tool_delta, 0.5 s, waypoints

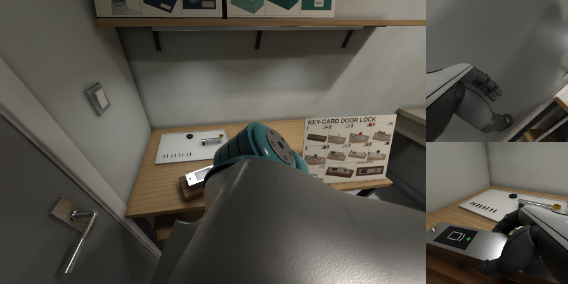R 33 507 411, -65 70 -30, -42 0 91, 54, tips 16 12 124, 24 80 125, 7 80 125. L -121 606 -329, -10 18 98, 99 1 10, 38, tips 15 -20 124, 21 -74 125, 4 -74 125. Base. Head -76 40. Camera 1396, 0 65 76, 100 0 0

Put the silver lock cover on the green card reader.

R507500478500500500509t499493500i500506500m500506500 L500500500500500500501t500501500i500500500m500500500 B500500500
